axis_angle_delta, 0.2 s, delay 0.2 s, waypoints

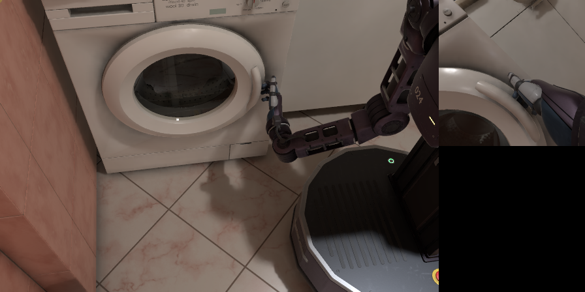R 352 -347 464, 68 -73 -1, -73 -68 2, 0, tips 54 80 67, 20 67 88, 4 70 93, -11 66 88, -26 57 77. Camera 594 448 1417, -10 -54 -83, -99 15 2

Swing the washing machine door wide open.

position: 0.4 0.3 0.1; rotation: 0.03 -0.45 0.89 0.7; index: -0.1 0.0 0.1; middle: 0.0 -0.5 -0.2; ring: 0.1 -0.5 0.0; little: 0.0 0.0 0.0
